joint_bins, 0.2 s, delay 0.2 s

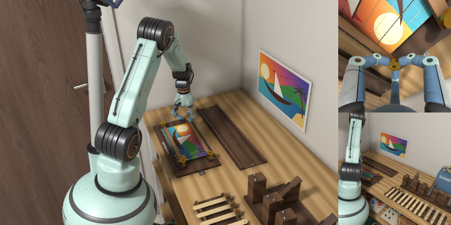R joints -47 30 106 -13 37 -47, 302 358 813, 0 0 -100, -24 97 -1, 20, tips 0 -19 131, 15 8 132, -14 10 132. Torso joints 201. Base. Camera -62 -901 1691, 19 82 -54, 95 -28 -10

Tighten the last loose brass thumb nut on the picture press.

128 128 128 129 127 217 8 128 128 128 128 128 128 128 127 128 128 128 128 128
